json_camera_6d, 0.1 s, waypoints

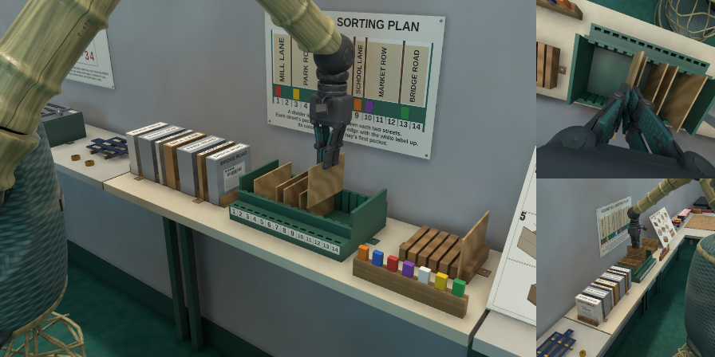R 134 -44 1132, -1 93 36, -77 -24 59, 3. Base. Camera 585, -3 -92 -40
{"arm": {"position": [0.134, -0.044, 1.132], "rotation": [-0.634, 0.268, -0.725, -0.773, -0.238, 0.588], "gripper": 0.003}, "base": [0.000, 0.000, 0.000]}

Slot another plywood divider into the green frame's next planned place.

{"arm": {"position": [0.134, -0.031, 1.136], "rotation": [-0.634, 0.270, -0.724, -0.773, -0.233, 0.590], "gripper": 0.000}, "base": [0.000, 0.000, 0.000]}
